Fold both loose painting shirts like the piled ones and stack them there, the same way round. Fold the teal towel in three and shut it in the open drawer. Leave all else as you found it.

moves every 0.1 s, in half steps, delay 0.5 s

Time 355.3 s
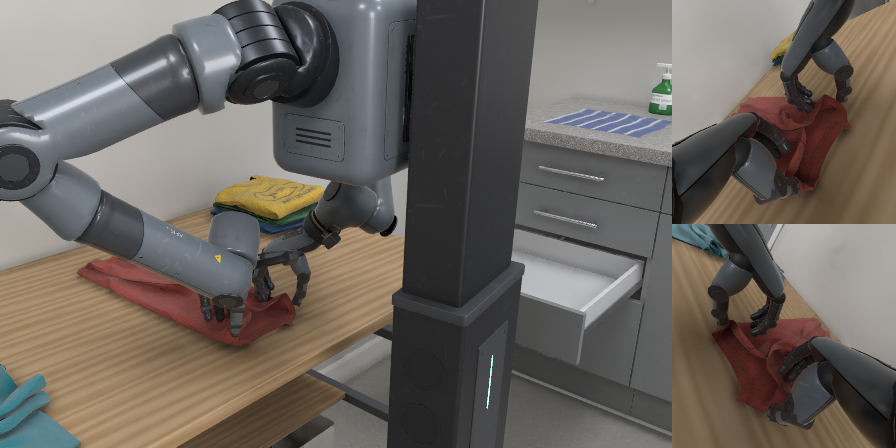C520 R478645547495600501402495521043t517517624i526577624m506577625r485576621e520565624 L457645524498600505537505407036t517479623i526427624m506427625r485427621e411552446

Lt501501501
Rt500503500i500498500m500498500r500497500 Lt501498501i500501501m500503500r500503500
Rt500505500i500496500m500495500r500495500 Lt501495500i500504500m500505500r500505500
Ri500496500 Li500505500m500505500r500505500
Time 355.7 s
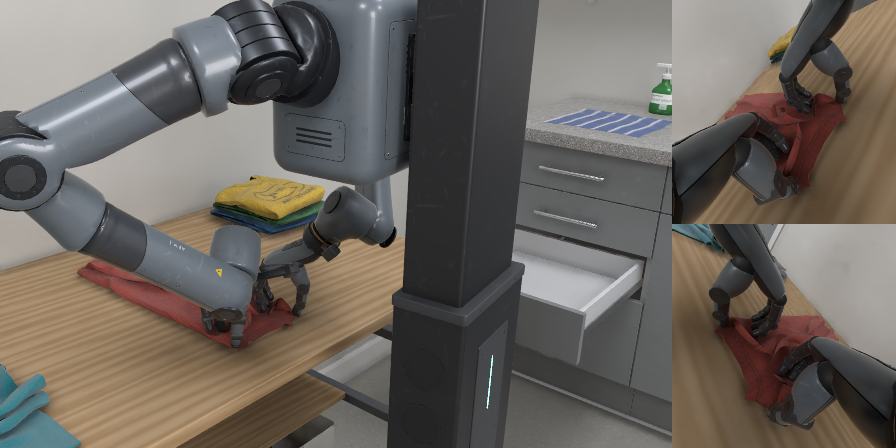C520 R478649546495600501402495521043t516517624i526577624m506576624r485576621e520567623 L457649523498600505537506407036t516479623i526427624m506427625r485427621e412555447

Rt501505500i500496500m500495500r500495500 Lt501495500i499506500m500505500r500505500
Rt501505500i500496500m500496500r500495500 Lm500505500r500505500
Ri500496500m500496500r500495500 Lt500496500i499505500m500505500r500505500
Rt500505500i500496500m500496500r500495500 Lt500495500i499506500m500506500r500506500
Rt500505500i500496500m500496500r500495500 Lt500495500i499506500m500506500r500506500
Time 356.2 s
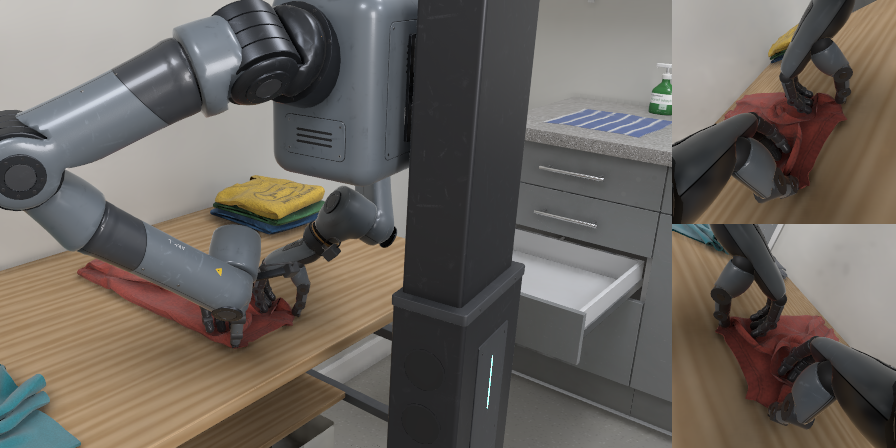C520 R478649546495600501402495521039t516519624i526574624m506574624r485573621e520567623 L457649523498600505537505407032t516478624i526429625m506430625r485430621e412555447

Rt500505500i500496500m500496500r500495500 Lt500495500i499507500m500506500r501506500
Rt500505500i500496500m500496500r500495500 Lt500494499i499508499m500506499r501506500
Rt500505500i500495500m500496500r500495500 Lt500494500i499508499m500507499r501506500
Rt500505500i500495500m500496500r500495500 Lt500495500i499508499r501506500
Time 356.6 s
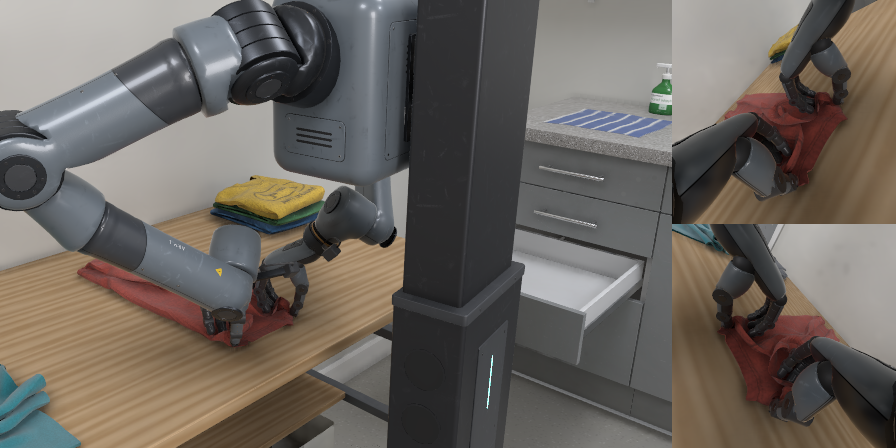C520 R478649546495600501402495521031t517523624i526570624m506570624r486567621e520567623 L457649524498600505537506407024t516475624i525434625m506435625r486436621e412555447

Rt500506500i500495500m500496500r500495500 Lt500495500i499507499m500505500r501506499
Rt500506500i499494500m500496501r500495500 Lt500494500i499507500m500506500r501506499
Rt500506499i499494499m500495500r500495500 L500508496t500493499i500502499m500506499
Rt500506500i499493500m500495500r500494500 Lt500496499i500502499m500502499
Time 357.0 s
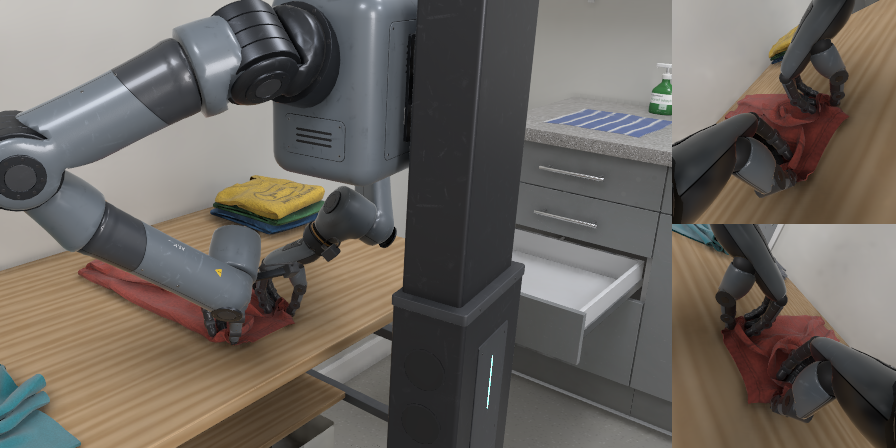C520 R477649546495600501402494521022t517528624i525566625m506566624r486561621e520567623 L457649524497600506537506407012t516469624i525441625m506441625r487444621e412555447

Rt500506500i499494500m500499500r501494500 Lt502481494i499512496m500507497
Rt500505500i499493500 Lt504467485i498521491m500511494
Rt500507499i499491499 Lt506458477i498527487m500515493
Rt500508499i500495498 Lm500514493
